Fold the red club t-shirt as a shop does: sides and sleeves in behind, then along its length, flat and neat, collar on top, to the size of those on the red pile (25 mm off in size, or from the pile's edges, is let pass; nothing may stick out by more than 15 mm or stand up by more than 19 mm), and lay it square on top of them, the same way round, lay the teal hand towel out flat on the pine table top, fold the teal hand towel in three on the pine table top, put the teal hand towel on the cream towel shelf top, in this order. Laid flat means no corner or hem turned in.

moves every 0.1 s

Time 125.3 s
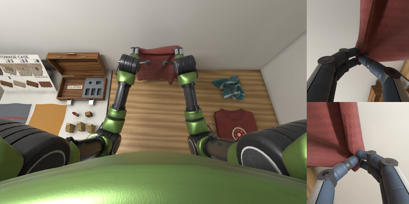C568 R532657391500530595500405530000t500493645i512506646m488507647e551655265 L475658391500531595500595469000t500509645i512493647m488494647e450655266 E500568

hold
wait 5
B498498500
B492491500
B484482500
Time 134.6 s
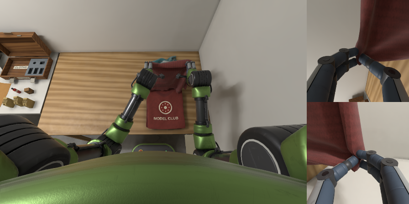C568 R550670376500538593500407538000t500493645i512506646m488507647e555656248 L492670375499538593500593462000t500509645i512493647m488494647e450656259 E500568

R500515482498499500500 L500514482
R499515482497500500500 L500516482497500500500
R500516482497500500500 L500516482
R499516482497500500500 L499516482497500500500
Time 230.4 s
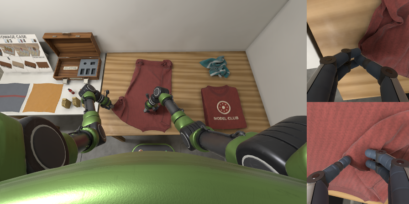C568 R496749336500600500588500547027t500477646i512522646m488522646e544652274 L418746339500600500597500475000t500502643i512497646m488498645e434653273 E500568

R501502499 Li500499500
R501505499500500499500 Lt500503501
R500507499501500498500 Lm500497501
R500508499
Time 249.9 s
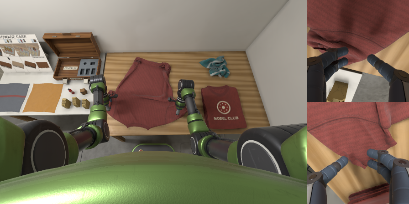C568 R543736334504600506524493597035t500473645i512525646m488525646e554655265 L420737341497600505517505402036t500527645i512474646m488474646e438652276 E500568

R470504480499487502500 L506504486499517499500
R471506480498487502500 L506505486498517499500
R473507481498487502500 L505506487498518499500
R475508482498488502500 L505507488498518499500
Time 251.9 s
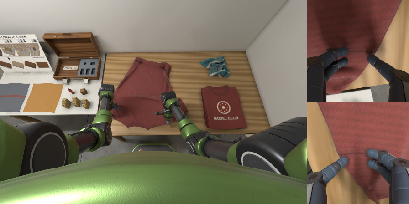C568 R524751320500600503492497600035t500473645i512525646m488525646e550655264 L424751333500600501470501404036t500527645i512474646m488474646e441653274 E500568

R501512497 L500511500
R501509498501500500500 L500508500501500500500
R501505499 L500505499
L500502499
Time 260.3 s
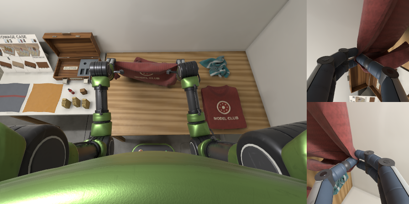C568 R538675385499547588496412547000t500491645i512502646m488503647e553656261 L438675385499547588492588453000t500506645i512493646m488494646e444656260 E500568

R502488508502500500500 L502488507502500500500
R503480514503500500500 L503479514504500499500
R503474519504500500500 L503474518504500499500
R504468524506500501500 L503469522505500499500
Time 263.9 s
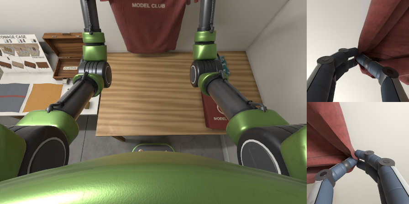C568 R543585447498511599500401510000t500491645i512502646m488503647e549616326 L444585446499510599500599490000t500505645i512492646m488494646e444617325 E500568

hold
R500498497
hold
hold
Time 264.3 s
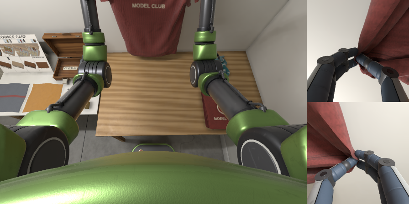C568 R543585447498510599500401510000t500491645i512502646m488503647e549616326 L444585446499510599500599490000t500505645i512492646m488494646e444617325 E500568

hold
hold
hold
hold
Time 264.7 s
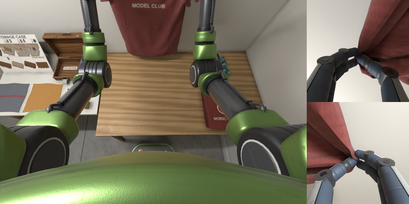C568 R543585447498510599500401510000t500491645i512502646m488503647e549616326 L444585446499510599500599490000t500505645i512492646m488494646e444617325 E500568

hold
hold
hold
hold
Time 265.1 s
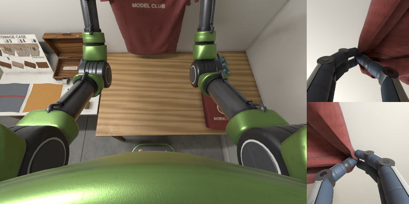C568 R543585447498510599500401510000t500491645i512502646m488503647e549616326 L444585446499510599500599490000t500505645i512492646m488494646e444617325 E500568

hold
hold
hold
hold
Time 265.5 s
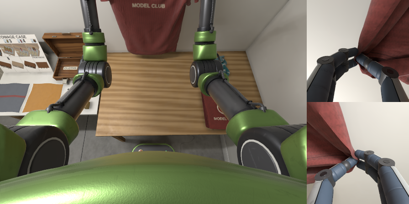C568 R543585447498510599500401510000t500491645i512502646m488503647e549616326 L444585446499510599500599490000t500505645i512492646m488494646e444617325 E500568

hold
hold
hold
hold
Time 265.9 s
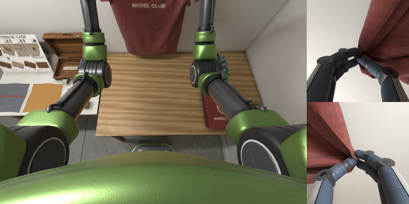C568 R543585447498510599500401510000t500491645i512502646m488503647e549616326 L444585446499510599500599490000t500505645i512492646m488494646e444617325 E500568

hold
hold
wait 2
E500490
E500465
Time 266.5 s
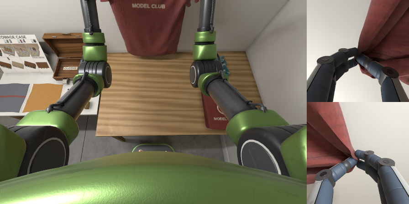C568 R543585447498510599500401510000t500491645i512502646m488503647e549616326 L444585446499510599500599490000t500505645i512492646m488494646e444617325 E500568

E500434
E500411
E500410
E500431
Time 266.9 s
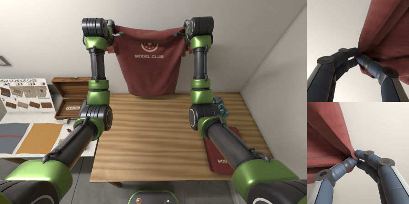C550 R544589442499510599500401510000t500491645i512502646m488503647e550621321 L444590442500510599500599490000t500505645i512492646m488494646e445622321 E500550

hold
hold
hold
hold
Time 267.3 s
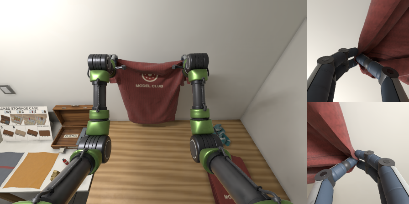C542 R545592441499510599500401510000t500491645i512502646m488503647e550623320 L445592440500510599500599490000t500505645i512492646m488494646e445624319 E500542

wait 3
E500510
E500535
E500567
E500589
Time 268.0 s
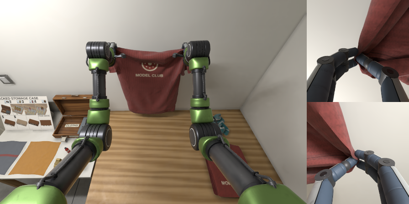C548 R544590442499510599500401510000t500491645i512502646m488503647e550621321 L445590441500510599500599490000t500505645i512492646m488494646e445622320 E500548

E500591
E500569
hold
hold
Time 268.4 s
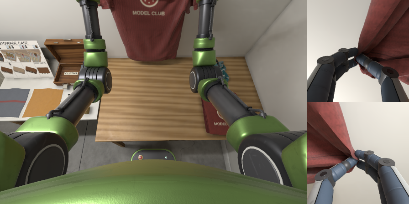C567 R543585447498510599500401510000t500491645i512502646m488503647e549616326 L444586445499510599500599490000t500505645i512492646m488494646e444617324 E500567

hold
hold
hold
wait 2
R501502502 L500502502
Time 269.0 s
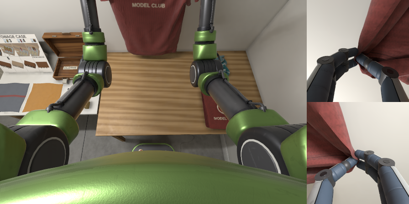C568 R543585447498510599500401510000t500491645i512502646m488503647e549616326 L444585446499510599500599490000t500505645i512492646m488494646e444617325 E500568

R501506506 L500506506
R500512512 L500512511
R500516514 L500516514
R500520515499500500500 L500520515499499500500
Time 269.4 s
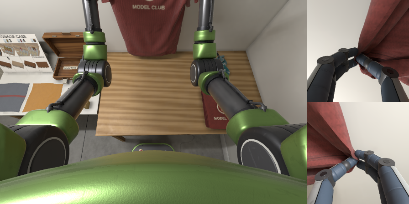C568 R543590452498511599500401511000t500491645i512502646m488503647e549615327 L444590450499510599500599490000t500505645i512492646m488494646e444617325 E500568

R500523512 L500522512
R500524507499500500500 L501524507499500500500
R500525501499500500500 L500524501499500500500
R500524495498500500500 L500525495498500500500
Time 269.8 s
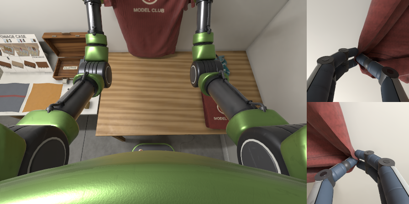C568 R543598454498512599500401512000t500491645i512502646m488503647e550616326 L444599453499512599501599488000t500505645i512492646m488494646e445617324 E500568

R500525489497500500500 L500524490497500500500
R500525485497500500500 L500525485497500500500
R500525482497500500500 L500525482497500500500
R501524480497500500500 L500524480497500500500
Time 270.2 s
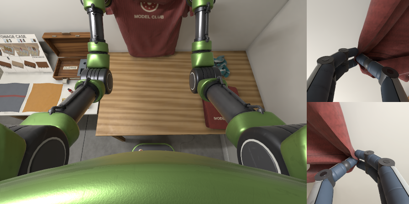C568 R543608450498516599500401516000t500491645i512502646m488503647e550622322 L444608449499516599501599484000t500505645i512492646m488494646e445623320 E500568

R501523478497500500500 L500522478497500500500
R501521476497500500500 L501521476496500500500
R500521473496500500500 L501521473496500500500
R500520470496500500500 L501519470497500500500
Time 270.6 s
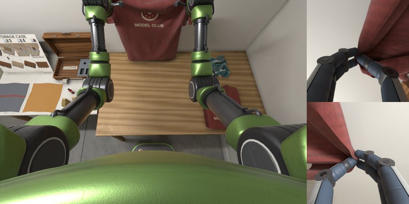C568 R544616442498520598500402520000t500491645i512502646m488503647e550629316 L444616440499521598501598479000t500505645i512492646m488494646e445629314 E500568

R500519468496500500500 L500519467497500500500
R501519466497500500500 L500519466497500500500
R501519465497500500500 L500519465496500500500
R501519465497500500500 L500520465496500500500
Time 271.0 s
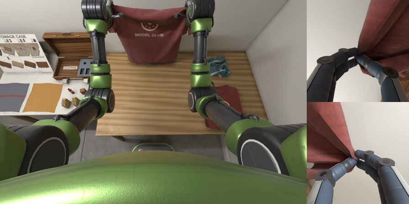C568 R544623430498524597500403524000t500491645i512502646m488503647e551636307 L444624429499525597501597475000t500505645i512492646m488494646e445637306 E500568

R500519466496500500500 L500520465496500500500
R500520467 L500521467497500500500
R500521467497501500500 L500521468497500500500
R501522468497501500500 L501522468497500500500
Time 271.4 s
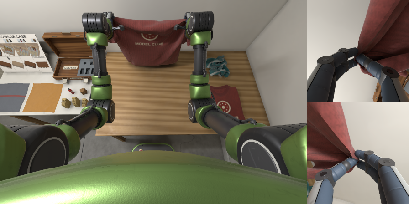C568 R544631419499528596500404528000t500491645i512502646m488503647e551643298 L444631418499529596501596471000t500505645i512492646m488494646e445643296 E500568

R501523468496500500500 L501522467497500500500
R501523468 L501523468497500500500
R500523468497500500500 L500523468497500500500
R500524468497500500500 L500524468497500500500
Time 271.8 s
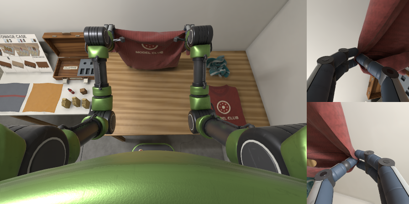C568 R544639408499532595500405532000t500491645i512502646m488503647e552648288 L444640407499532595501595468000t500505645i512492646m488494646e445649286 E500568

R500524468497500500500 L500524467497500500500
R500524467497500500500 L500524468497500500500
R500524467497500500500 L500524468497500500500
R500524468496500500500 L501524468496500500500
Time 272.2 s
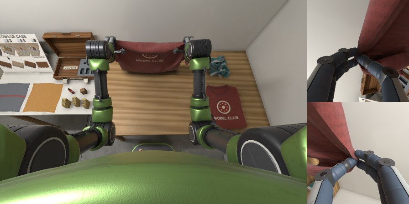C568 R544648397499536593500407536000t500491645i512502646m488503647e552652277 L444649396499536593501593464000t500506645i512492646m488494646e445653275 E500568

R501525468 L501525467496500500500
R501524468497500500500 L501524467496500500500
R501525467496500500500 L500525467497500500500
R500524467496500500500 L500524468497500500500
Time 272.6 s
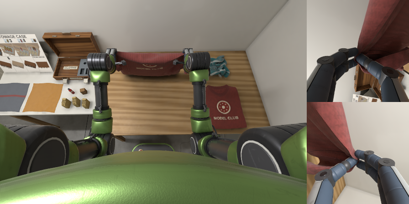C568 R544657386499540592500408540000t500491645i512502646m488503647e553655265 L445658385499540592501592460000t500506645i512492646m488494646e445655263 E500568

R500525467496500500500 L500524468496500500500
R500524468496500500500 L500524468496500500500
R501524468496500500500 L500524467496500500500
R501524468496500500500 L500524467496500500500
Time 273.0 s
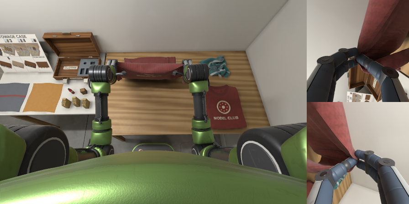C568 R545667375499544590500410544000t500491645i512502646m488503647e555656254 L445667374499544590501590456000t500506645i512492646m488494646e445656252 E500568

R501524467496500500500 L501524467495500500500
R500524467495500500500 L501524467495500500500
R500524467495500500500 L500524467495500500500
R500524468495500500500 L500525468495500500500
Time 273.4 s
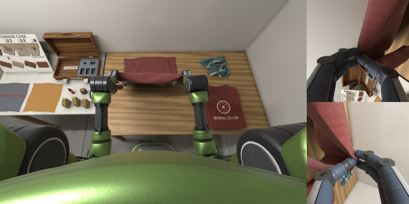C568 R545675364499549587500413549000t500491645i512502646m488503647e556656243 L445676362499550587501587450000t500506645i512492646m488494646e445656241 E500568

R500524468495500500500 L500525468495500500500
R500524468495500500500 L500524468495500500500
R501524467495500500500 L500524467495500500500
R501525467495500500500 L500524467495500500500
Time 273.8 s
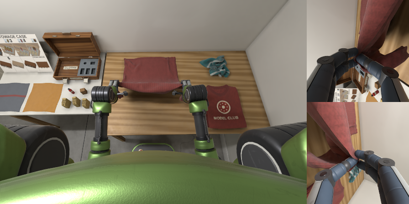C568 R545684353499555584499416555000t500491645i512502646m488503647e558655233 L445685352499555584501584445000t500506645i512493646m488494646e445654230 E500568

R501524467495500500500 L501524467495500500500
R500524467494500500500 L501524467494500500500
R500524467494500500500 L501524467494500500500
R500523469494500500500 L500523469494500500500
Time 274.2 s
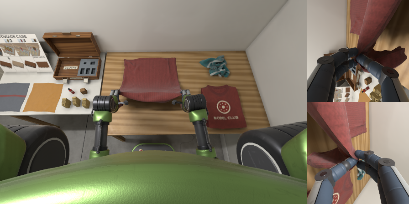C568 R545693342499560580499420560000t500491645i512502646m488503647e560652224 L445694340499560580501580440000t500506645i512493646m488494646e444652221 E500568

R500521472495500500500 L500521472495500500500
R500517477496500500500 L500516478496500500500
R500512483497500500500 L500512483497500500500
R500507490 L500507490
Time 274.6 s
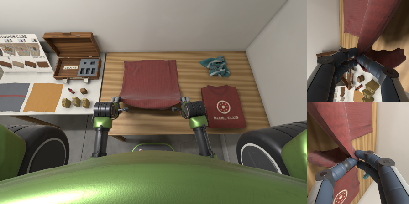C568 R545699334499564577499423564000t500491645i512502646m488503647e561650218 L445699333499564577501577436000t500506645i512493646m488494646e444650215 E500568

hold
hold
hold
hold
hold
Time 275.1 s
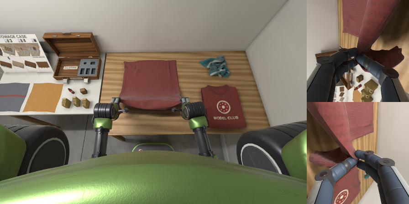C568 R545700333499564577499423564000t500491645i512502646m488503647e561650217 L445700332499564577501577436000t500506645i512493646m488494646e444649214 E500568

R500500500 L500500500
hold
L500500501
hold
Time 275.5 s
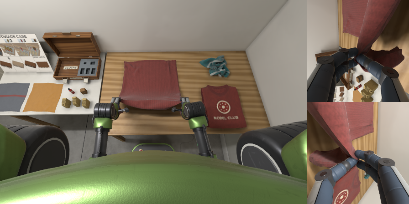C568 R545700334499564577499423564000t500491645i512502646m488503647e561650218 L445700332499564577501577436000t500506645i512493646m488494646e444649215 E500568

hold
hold
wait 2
R500501496 L500501495
R500503492 L500503491
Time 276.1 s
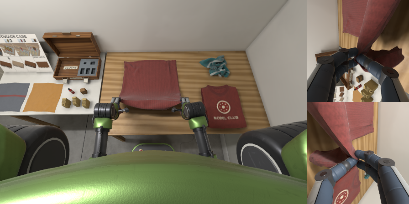C568 R545700333499564577499423564000t500491645i512502646m488503647e561650217 L445700332499564577501577436000t500506645i512493646m488494646e444649214 E500568

R501505486499500500500 L500505485499500500500
R501507481498500500500 L500507481
R500508477498500500500 L500508477498500500500
R500510474498500500500 L500510475498500500500
